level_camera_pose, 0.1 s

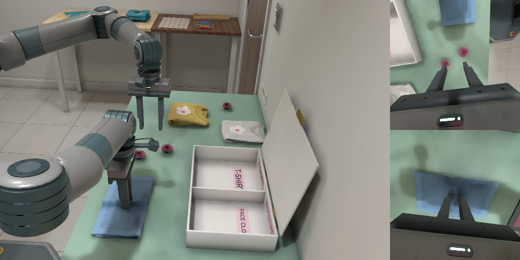R -171 704 713, 0 100 0, -7 0 -100, 22. L -125 601 966, 0 100 0, -100 0 4, 52. Base. Camera 723, 2 54 84, 100 -4 0
R457676428500600500493500400022 L469650491500600500400500504052 B500500500

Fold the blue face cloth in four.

R457677428500600500493500400022
